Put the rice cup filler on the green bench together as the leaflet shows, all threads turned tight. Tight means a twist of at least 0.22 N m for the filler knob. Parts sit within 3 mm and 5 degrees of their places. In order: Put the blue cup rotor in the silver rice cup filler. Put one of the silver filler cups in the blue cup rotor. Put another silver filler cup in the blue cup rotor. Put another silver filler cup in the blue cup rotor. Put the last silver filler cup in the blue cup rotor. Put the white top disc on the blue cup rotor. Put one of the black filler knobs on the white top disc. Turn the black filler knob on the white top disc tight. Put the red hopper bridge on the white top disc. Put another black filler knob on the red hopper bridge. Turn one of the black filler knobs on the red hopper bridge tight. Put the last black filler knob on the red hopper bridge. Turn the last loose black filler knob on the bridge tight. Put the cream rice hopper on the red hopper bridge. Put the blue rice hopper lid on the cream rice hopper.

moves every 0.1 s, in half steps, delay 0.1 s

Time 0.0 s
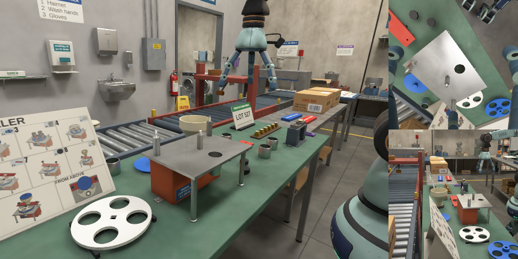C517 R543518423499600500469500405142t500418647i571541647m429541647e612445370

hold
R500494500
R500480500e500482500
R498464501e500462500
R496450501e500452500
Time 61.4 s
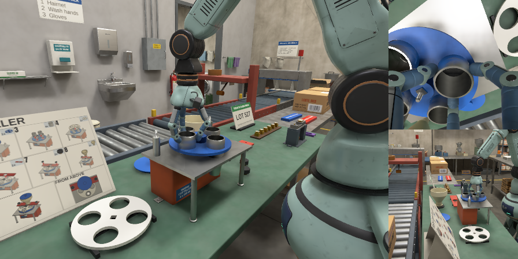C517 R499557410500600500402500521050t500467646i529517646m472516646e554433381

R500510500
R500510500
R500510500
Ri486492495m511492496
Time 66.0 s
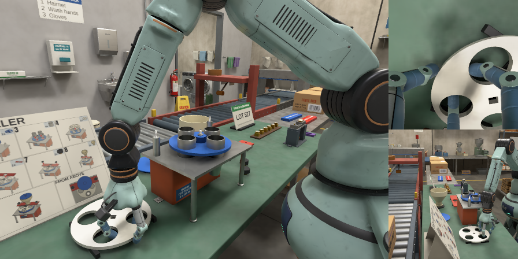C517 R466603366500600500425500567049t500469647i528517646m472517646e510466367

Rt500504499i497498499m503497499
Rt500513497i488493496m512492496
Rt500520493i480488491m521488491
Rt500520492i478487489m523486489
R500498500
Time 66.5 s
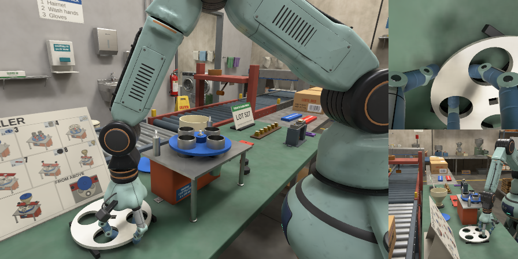C517 R466604366500600500425500567045t500470646i525516646m473516646e510466367

R500486500
R500470500t500518493
R500446500500496500500i480486490
R503424501500492500500
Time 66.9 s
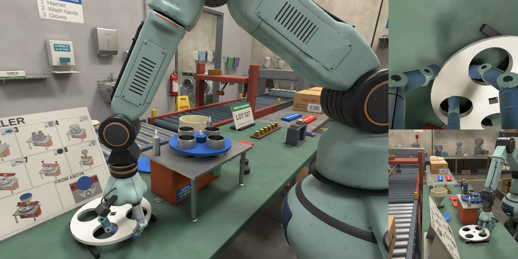C517 R466599366500600500425500566044t500470646i525516646m474517646e511464367

R504404505502490499500
R506398506502486499500
R510394509500484500500
R515394514500484500500
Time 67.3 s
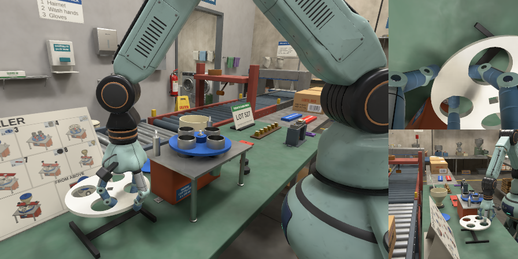C517 R467579367500600500419500559044t500470646i525516646m474517646e522452367

R521396518500482500500
R525400523502482499500
R529402530502480499500
R536408536499480498500
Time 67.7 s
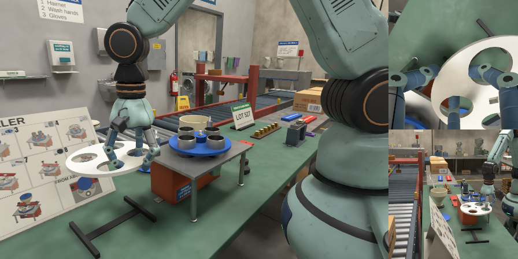C517 R472557371499600500412499548044t500470646i525516646m474517646e537439369

R547416543499480498500
R554424553502480499500
R563440559502480499500
R569454565502480499500
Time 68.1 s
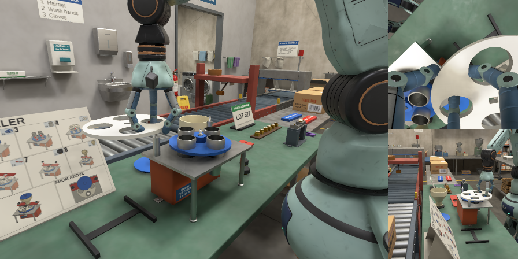C517 R482539381499600500406499534044t500470646i525516646m474517646e554431371

R573470570500480500500
R576486571499480498500
R576502573501480497500
R577514575502480499500
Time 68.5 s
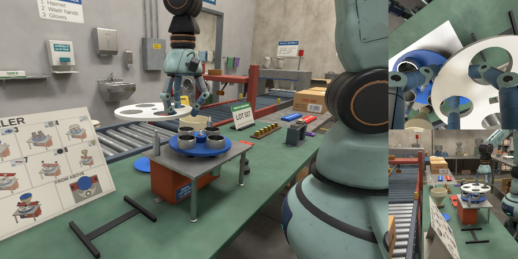C517 R498534395499600499402500519044t500470646i525516646m474517646e568427372

R576524573502482499500
R575532569502484499500
R572540568502484499500
R567544564502484499500
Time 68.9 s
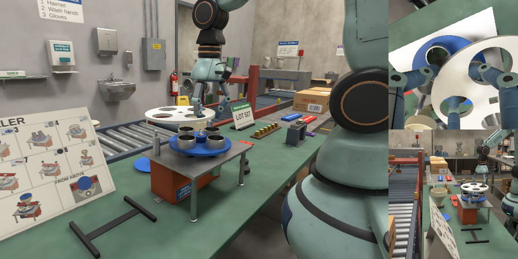C517 R515540411499600499400499505044t500470646i525516646m474517646e574426372

R557544554502486499500
R545542546502490499500i479488490m521485489
R529534530502494499500
R519526517502496499500
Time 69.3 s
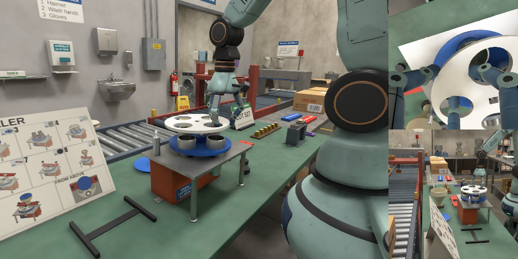C517 R526549421499600499400499496044t500470646i525516646m474517646e572427375

R509512507
R503504503
hold
hold
R500500500500500500500
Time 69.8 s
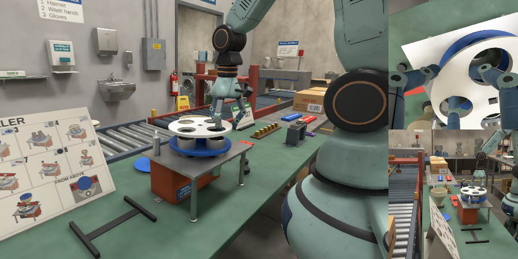C517 R528551423500600500400500495044t500470646i524516646m474516646e570427378

R499500498501500496500
R499502498502500493500
R499504498502500495500
R499506498501500497500i480486490m522485489
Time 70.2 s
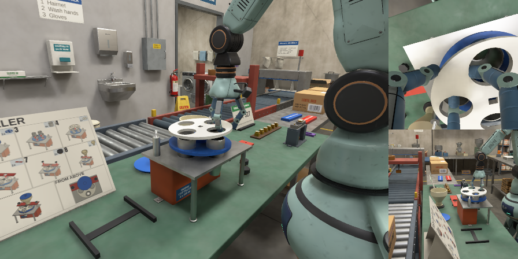C517 R528552422504600501400504495044t500470646i524516646m474516646e569427378

R500508500499500498500
R500508500
R500508500
R500506500
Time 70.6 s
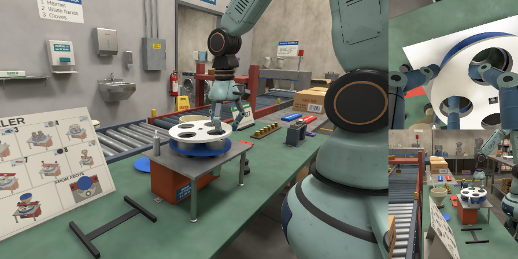C517 R528553422505600501400505495044t500470646i525516646m474516646e568428379

R500506500
R500506500
R500500500
hold
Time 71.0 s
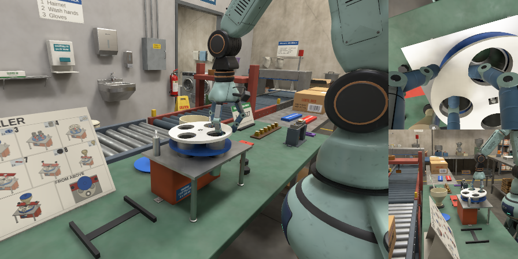C517 R528554422505600501400505495044t500470646i524516645m474516646e567428380

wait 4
Ri481488491m521486490
Rt500508497i491494496m511493496
Rt500499500i500500501m500500501
Rt500498500i502501500m498501500
Rt500496500i504502500m496502500
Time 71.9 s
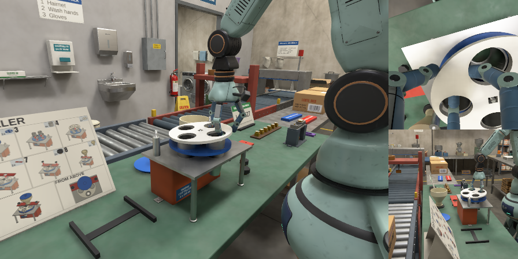C517 R528554422505600501400505495047t500469646i525516646m472517647e567428380

Rt500491500i509505500m493504499
Rt500490500i511505500m492504499
Rt500494500i507503500m495502500
hold
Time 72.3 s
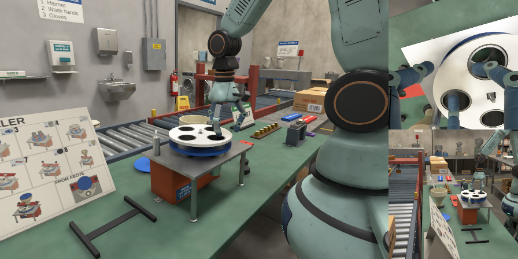C517 R528554422505600501400505495064t500460646i534521646m465521646e567428380

Ri500500501
hold
R500498500
R500494500
R500478500
R500456500
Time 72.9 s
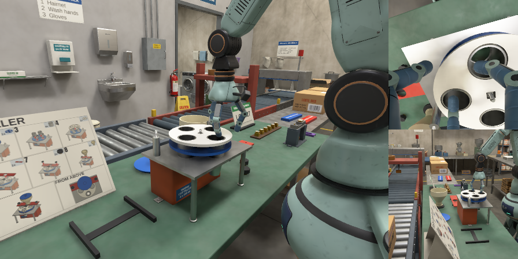C517 R528554422505600501400505495066t500459646i535521647m464521646e568428379

R502458499
R502482499
hold
hold
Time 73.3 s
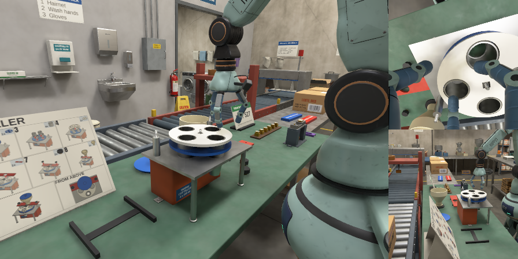C517 R528547422505600501400505495066t500459646i535521647m464521646e572427376

R500498500t500499501i502500500m499500501
R506488504
R513482512500496500500t500499500m499500500
R529494528500486500500
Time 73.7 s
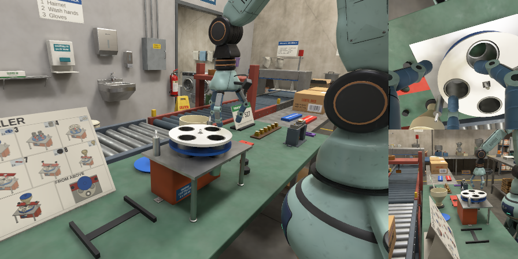C517 R529546423505600501400505495068t500458647i536521647m464521647e572426375

R545510544498476501500
R553526554498470501500
R551534554498466501500
R549538549498464501500
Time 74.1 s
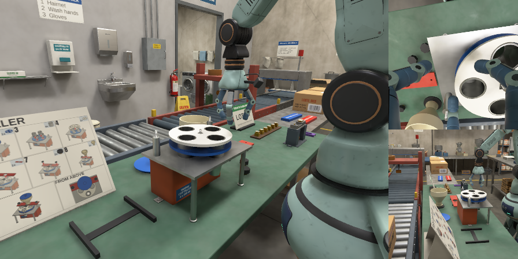C517 R537547431504600500402504479068t500458646i537521647m463521646e572427378

R545540546500464500500
R543542544501464502500
R543544544501464502500
R545548546501464502500
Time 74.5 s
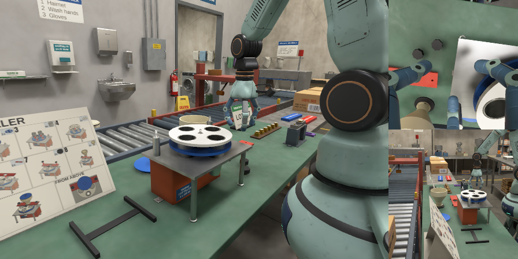C517 R547556441502600500411502453069t500458646i537521647m463521646e570429387

R545552546501464502500
R543558544501464502500
R540568541501466502500
R524584526501478502500
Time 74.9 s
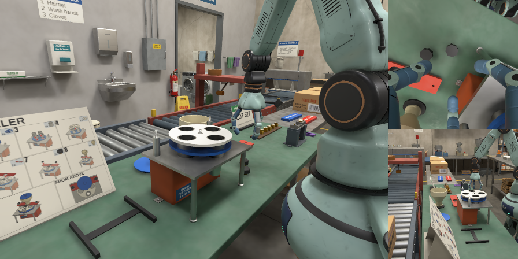C517 R557567451500600499427500431069t500458646i537521647m463521646e569434401

R504594505
R490586489502498499500
R486570484
R489548487
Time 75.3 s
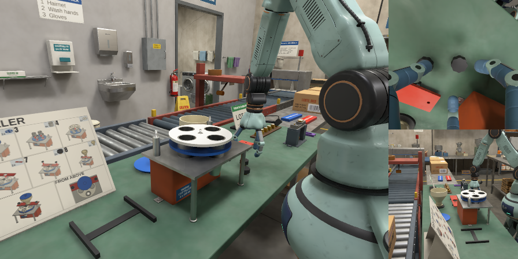C517 R559586453500600499435499424069t500458646i537521647m463521646e565444417

R492532490
hold
R499504498
hold
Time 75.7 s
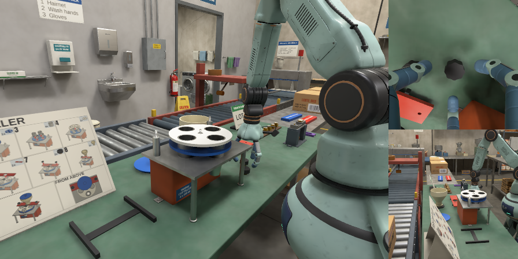C517 R558593451500600500435500424069t500458646i537521647m463521646e562449422

hold
R497506499t500505500i495498500m504498500
R494516500
R494524500i495498500m504498500
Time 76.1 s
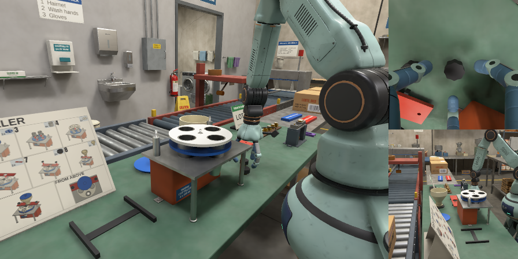C517 R557594451500600500435500424065t500460646i535520647m465520647e562449422

R495526498t500505500i495497500m504498500
R496526499t500505500i495497500m504498500
R497526499t500505500i495497500m504498500
R500520500t500505500i495497500m504498500
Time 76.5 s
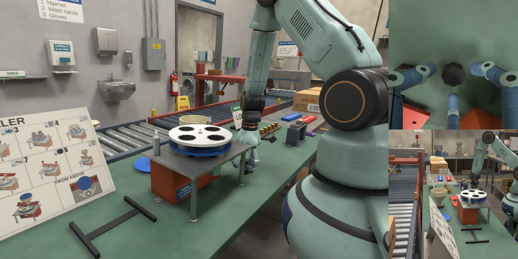C517 R557600451500600500435500424053t500466646i529517647m469518647e560453426

R500514500t500505500i495497500m504498500
Rt500505500i495497500m504498500
R500502500t500505500i495497500m504498500
Rt500505500i495497500m504497500
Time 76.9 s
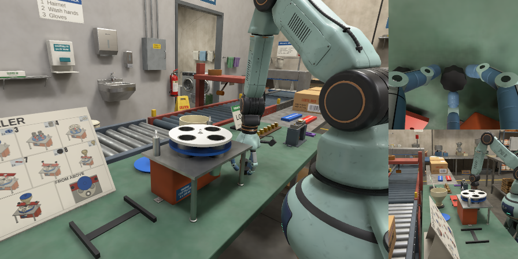C517 R557602451500600500435500424042t500472646i524514647m474515646e559456428

Rt500505500i495497500m504497500
Rt500505500i495497500m504497500
Rt500499500i499499499m504498500
Rt500504498i493496497m506497498
Rt500509496i487492494m512493495
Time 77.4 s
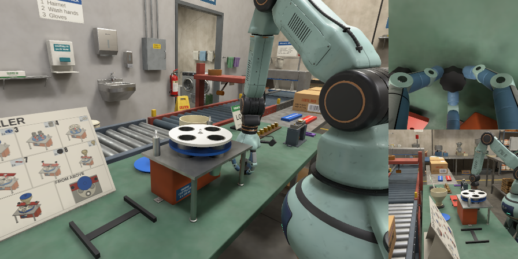C517 R557602451500600500435500424034t500476647i520512648m477513647e559456428

Rt500511496i487493494
hold
R501498502
R504486505i489492495
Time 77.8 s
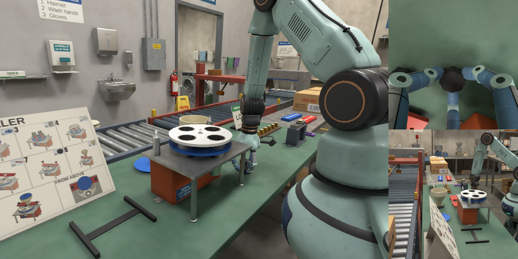C517 R557602451500600500435500424031t500476646i519512647m478512647e559456428

R510472509i490492495
R515450514
R517430519
R517412518
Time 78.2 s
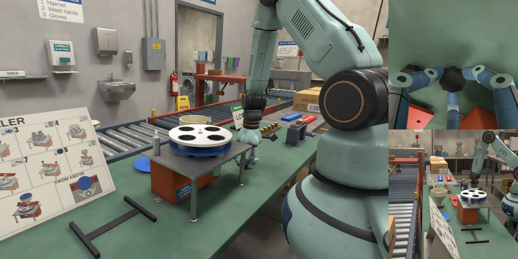C517 R558596453500600500435500424031t500476646i519511647m478512647e562451424

R510402509500498500500t500510496i488491494m512493494
R492398494500488500500t500512495i486490493m514492493
R473402482499478498500t500513495i485489492m515491493
R459412474499470498500
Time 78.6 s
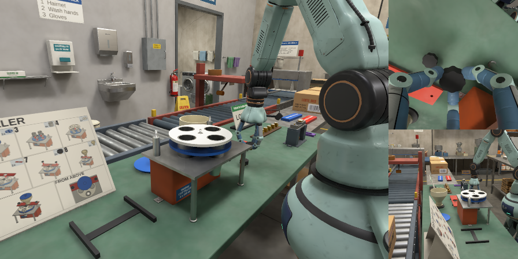C517 R560576455499600501438500422031t500476646i519511647m479512646e568439409

R453418470497466499500
R452426466498464501500
R450436466498464501500
R448444465498464501500
